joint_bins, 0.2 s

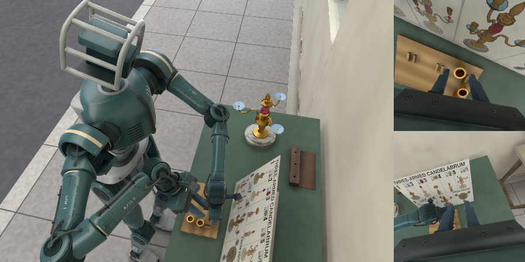R joints 94 66 -76 133 72 -82 -120, 441 -219 373, 59 9 -80, 14 -99 -2, 25. L joints 67 -3 -95 66 -109 78 92, 438 -83 63, -1 0 -100, 33 -94 0, 46. Torso joints 486. Base. Camera 615 -630 1254, -27 60 -76, 92 39 -2

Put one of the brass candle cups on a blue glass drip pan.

128 128 128 128 128 128 128 57 123 125 125 120 126 122 125 107 128 128 128 128
